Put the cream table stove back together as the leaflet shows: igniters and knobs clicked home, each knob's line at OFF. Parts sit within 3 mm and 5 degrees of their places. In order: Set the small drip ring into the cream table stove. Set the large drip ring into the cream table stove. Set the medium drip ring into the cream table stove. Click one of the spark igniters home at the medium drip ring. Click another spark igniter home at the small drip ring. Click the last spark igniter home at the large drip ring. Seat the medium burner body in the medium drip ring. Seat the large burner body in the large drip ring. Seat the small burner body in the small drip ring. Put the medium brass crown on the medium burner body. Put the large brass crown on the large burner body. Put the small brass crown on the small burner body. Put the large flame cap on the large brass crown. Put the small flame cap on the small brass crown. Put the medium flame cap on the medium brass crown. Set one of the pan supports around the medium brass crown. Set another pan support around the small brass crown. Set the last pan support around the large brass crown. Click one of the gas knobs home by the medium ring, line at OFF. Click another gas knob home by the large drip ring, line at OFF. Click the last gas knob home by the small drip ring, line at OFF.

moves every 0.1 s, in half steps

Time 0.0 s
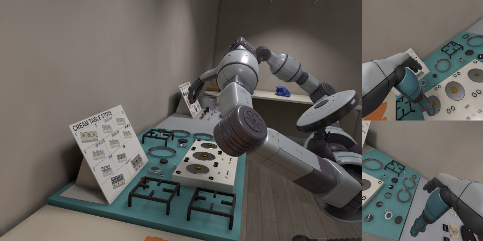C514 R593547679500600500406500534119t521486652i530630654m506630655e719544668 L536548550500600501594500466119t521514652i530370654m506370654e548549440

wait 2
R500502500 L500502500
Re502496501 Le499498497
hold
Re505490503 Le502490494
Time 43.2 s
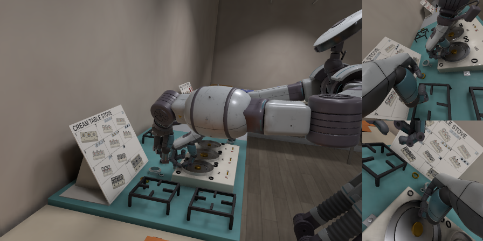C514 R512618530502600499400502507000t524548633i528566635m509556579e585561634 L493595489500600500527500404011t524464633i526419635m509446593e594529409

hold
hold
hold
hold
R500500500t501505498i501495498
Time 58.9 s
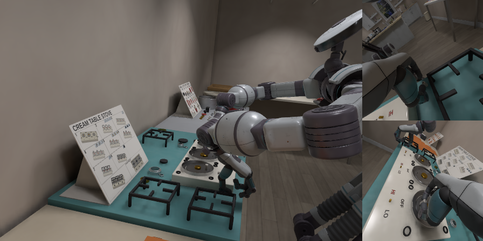C514 R556613607497600497444496417000t524544632i528570635m509556578e649550712 L562624485500600499403500525012t524465633i526419635m509445593e595536409

R500512500 L500514500
R500512500 L500514500
R500512500 L500512500
R500510500 L500510500
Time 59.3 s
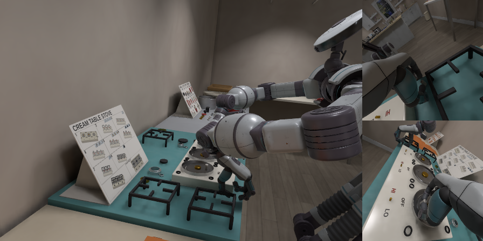C514 R556615607497600497444496417000t524544632i528570635m509556578e649551712 L562626485500600500403500525012t524465633i526419635m509445593e594537409

R500512500 L500512500
R500512500 L500512500
R500512500e498498499 L500512500
R500514500
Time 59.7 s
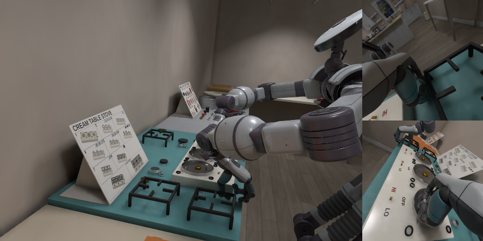C514 R556616607497600496444495417000t524544632i528570634m509556578e649552712 L562628485500600499403500525012t524465633i526419635m509445593e594538410

R500518500
R500522500t503509498
R502524501
R500500500t502509497
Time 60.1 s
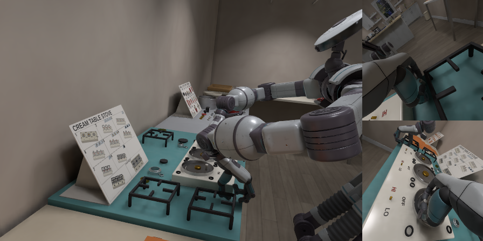C514 R556617607497600496444495417000t524543631i528570634m509556578e649552712 L562628485500600500403500525012t524465633i526419635m509445593e594538410

hold
hold
R500504500
L500500500
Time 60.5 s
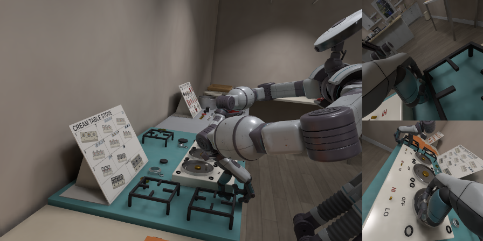C514 R556617607497600496444495417000t524543632i528570634m509556578e649552712 L562628485500600500403500525012t524465633i526419635m509445593e594538410

hold
R500502500
R502498501
R502496501
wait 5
R500500500t501506498i501494497 Lt500498500i500502500
R500502500t500501499i500498499 Lt500496500i500505500
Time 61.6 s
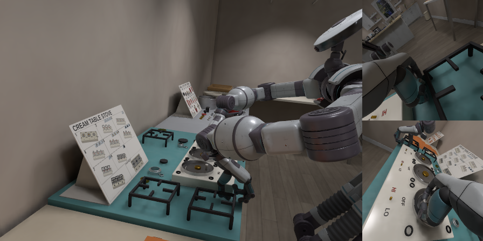C514 R556616607497600496444496417000t524544632i528570635m509556578e649551712 L562629485500600500403500525012t524465633i526419635m509445593e594538410

Rt500499500i500501500
Li501505500
R500498500t500499500i500501500 Lt500498500i501505500
R500492500i500501500
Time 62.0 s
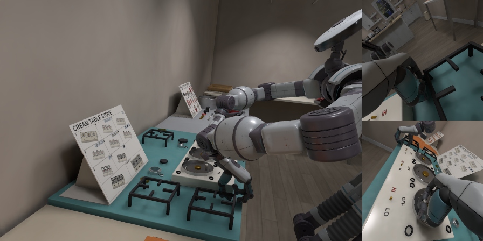C514 R556616607497600497444496417002t524542632i528572635m509556578e649551712 L562629485500600500403500525005t524461633i527425635m509445593e594538410

R500480500t501496500i500504500 Lt500498500i500505500
R502468501t501498500m500499502 Lt500497500i500505500
R504458505500506500500t500496500i499506500m500499504 Lt500496500
R508456513500514500500t500494501i498507500m500500507 Lt500499499i500501499
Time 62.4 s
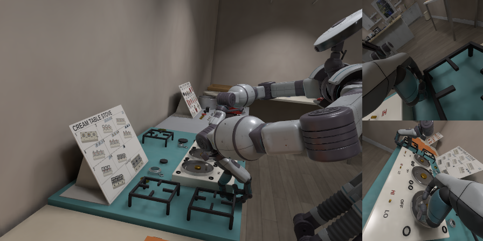C514 R557611607497600497443496418006t524539632i528576635m509555580e650549713 L562629485500600500403500525001t524459633i527430636m509445593e594538410

R514468526500528500500t500490501i498509500m500500507 Lt501496498i501504497m500500497
R523486540500542500500t500489501i498510500m500500507e552482523 L500498500t501492496i502508495m500501496
R531498550500556500500t499489502i498511500m500499506 L500486500t501491496i502509495
R534500557500562500500t498490506i498511505m500499505 L499470504500498500500t501490497i502510496m500500496
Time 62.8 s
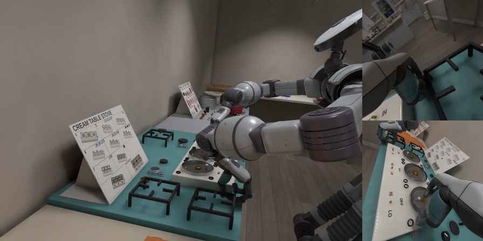C514 R561606615497600497423496437024t524527634i525588635m509555589e659546717 L562628485500600500403500525000t524457632i528431635m509446589e594538410

R537500559500566500500t499494504m500499504 L498444521500488500500m500500496
R537502559500566500500 L493422539500476500500m500500496
R534500560500566500500 L486418566500462500500m500500496
R534502560500566500500 L485432586500450500500e474486521
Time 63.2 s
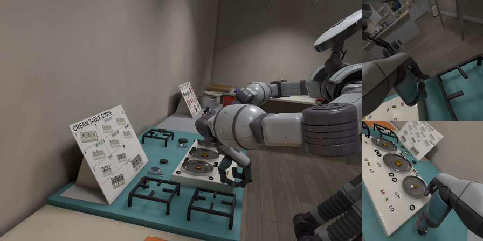C514 R568606626496600498403496477033t523521638i524596640m509554593e672546720 L561614492499600499400499510000t524457633i528431636m509446584e593535410

R534502560501566498500 L482458601501440498500t502491496i501510494m500500496e466490528
R536502561501566498500 L480480603501436498500e469498527
R535504558501564498500 L480496603501434498500m500499497e472508527
R535500558503564499500 L481500606502434501500e477508523
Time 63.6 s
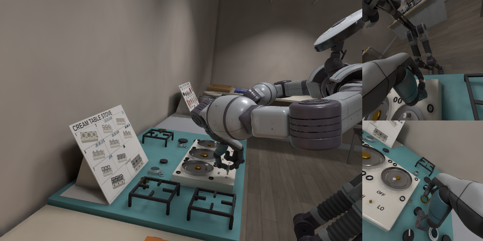C514 R575606639496600498403496523033t523521638i524596640m509554593e679546721 L558608513500600498405500468000t524457633i527431635m509446580e586534416

R535504558504566498500 L481502606502434501500e478508521
R534508560502566497500e494506498 L483500607503436502500e481506521
R534524560501566496500e491510496 L481500606504436501500e482506519
R534538560503564495500e491516496 L480500607503434502500e481504521
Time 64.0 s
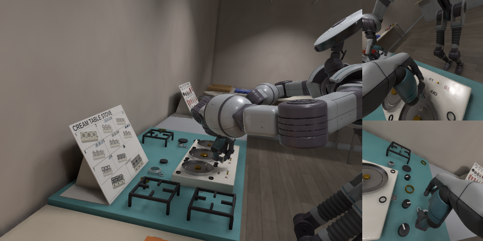C514 R582608651496600500423497564033t523521638i524596640m509554593e681547721 L554608534500600498429499430000t524457632i527431635m509445580e581535422

R535556555503560495500 L481502606503434502500e479504524
R529562549502554497500 L483500607503434502500e476500527
R522552535502540497500 L483502602503436502500e474496531
R514536522502526497500 L485502596503442502500e472494534
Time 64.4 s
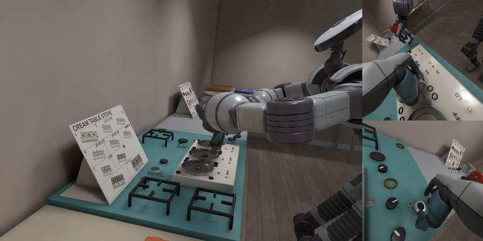C514 R588619660498600501451498587033t523521638i524596640m509554593e680551720 L551608555501600498467498406000t524457632i527431635m509445580e575535428

R508518510502512497500 L487504576505454503500e477494530
L490508554503466502500
L494514530503480502500
L499518512
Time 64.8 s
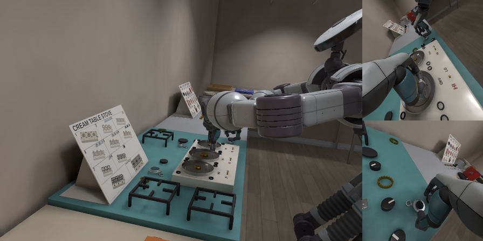C514 R589621662499600502456498590033t523521638i524596640m509554593e679552720 L549609567501600499491499400000t524457632i527431635m509445580e571534434

L501516503
hold
hold
hold
hold
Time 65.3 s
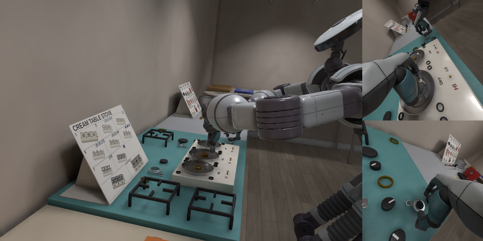C514 R589621662499600502456498590033t523521638i524596640m509554593e679553720 L549611568501600500492500400000t524457632i527431635m509445580e571535434

R498504499
R499508497 L502502501502498501500
R499510497 L502504501504498501500
R501510498 L502506501506500499500
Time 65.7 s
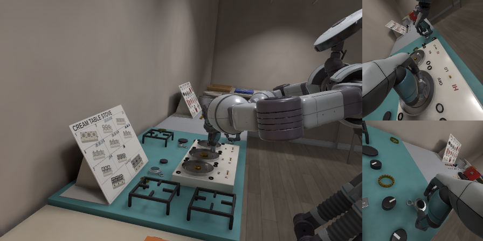C514 R589622661499600502456498590033t523521638i524596640m509554593e679553720 L549612568500600502493502400000t524457632i527431635m509445580e572536434

R500510500 L500506500
R500510500 L500510500
R500510500 L500512500502500501500
R500510500 L500512500
